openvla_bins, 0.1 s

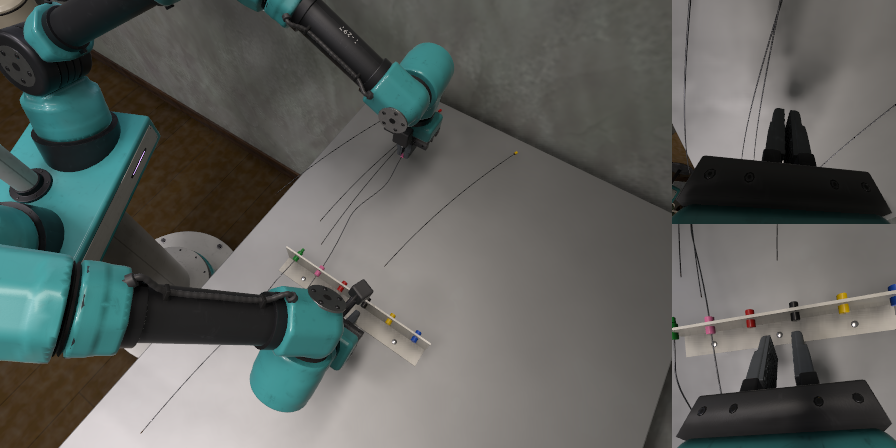R 13 157 669, 38 -12 92, 82 51 -27, 20. L 148 -160 823, 2 45 89, 82 50 -27, 4. Camera 1564, -2 -45 -89

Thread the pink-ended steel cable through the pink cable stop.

128 128 128 128 128 128 55 120 139 122 128 128 128 0
